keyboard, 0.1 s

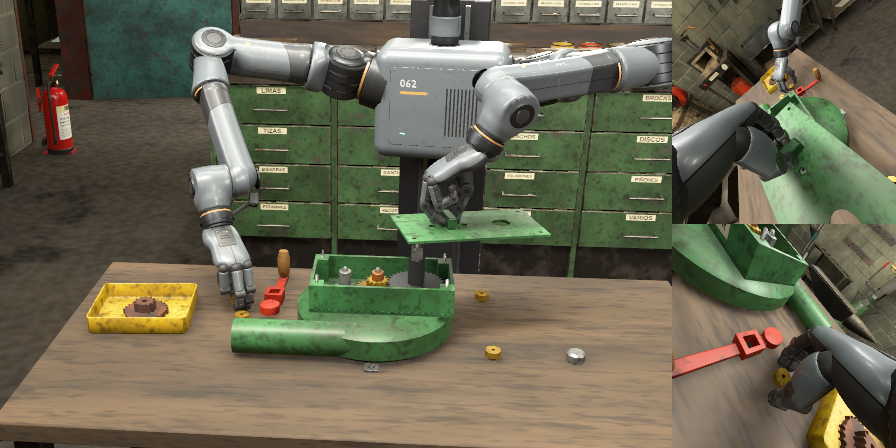R -186 745 1457, 0 100 0, 40 0 -92, 39, tips 17 19 124, 26 75 125, 6 75 125, -13 40 67. L 195 544 1367, 7 100 0, 100 -7 -4, 8, tips 21 -34 123, 25 -61 124, 6 -57 123, -14 -43 56. Base. Camera 763, 0 38 93, 100 0 0

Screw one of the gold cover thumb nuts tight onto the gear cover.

L> a21 w1 e1 x8 middle 0 -1 1
